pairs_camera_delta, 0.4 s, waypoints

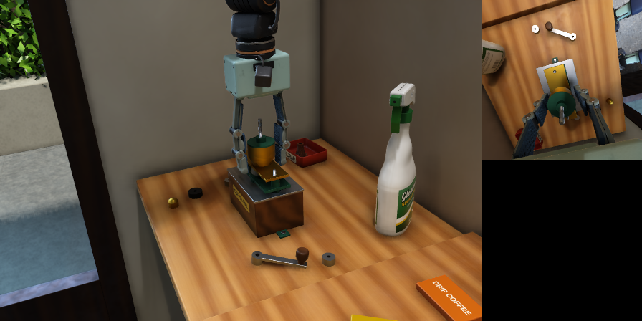R 37 -7 824, 7 90 42, -93 21 -30, 60. Base. Camera 466, -7 -90 -43

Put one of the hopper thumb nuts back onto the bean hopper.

position x=-7 y=-56 z=-22 rotation rx=-0.1 ry=-0.4 rz=-0.2
